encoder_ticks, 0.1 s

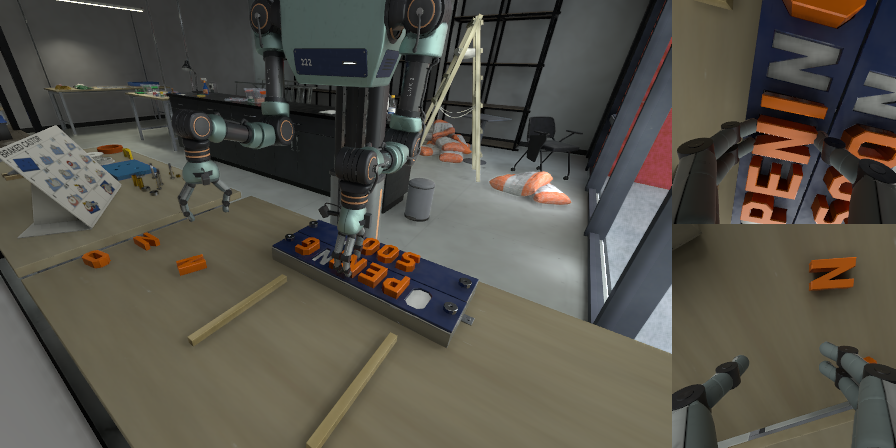R joints 4 -6 102 -7 -106 27, 435 -207 106, 0 -1 -100, 88 -47 0, 77, tips 0 -47 145, 12 47 146, -12 47 147. L joints -5 -4 104 -4 -99 1, 394 222 64, 2 0 -100, -100 -4 -2, 59, tips 0 40 145, 12 -35 146, -12 -39 146. Torso joints 907. Base. Camera 944 471 479, -78 -42 -46, -48 88 3
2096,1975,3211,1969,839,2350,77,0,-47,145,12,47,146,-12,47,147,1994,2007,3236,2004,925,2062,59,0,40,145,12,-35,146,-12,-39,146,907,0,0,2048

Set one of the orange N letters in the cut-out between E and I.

2121,2016,3186,2012,838,2423,82,0,-50,145,12,50,146,-12,50,147,1996,2006,3231,2004,925,2062,45,0,24,142,12,-22,144,-12,-27,144,906,0,0,2048
